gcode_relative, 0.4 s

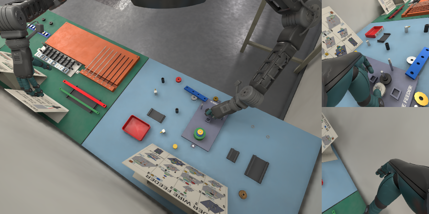R 405 -466 411, 0 0 -100, 100 0 0, 96, tips 15 -12 123, 21 106 124, 4 106 125, -13 107 122. L 378 233 65, -21 -6 -98, -43 90 3, 28, tips 16 -17 107, 17 -77 108, 6 -43 68, -10 -42 60. Base. Camera 751 64 974, -40 -12 -91, -6 99 -10

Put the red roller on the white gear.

T2 G91 G1 X-59.4 Y-51.0 Z23.2 A-0.5 B-0.4 C-1.4 S27.8
T2 M100 (middle) 0.0 -1.0 2.7
T2 M100 (ring) 0.0 0.9 3.6
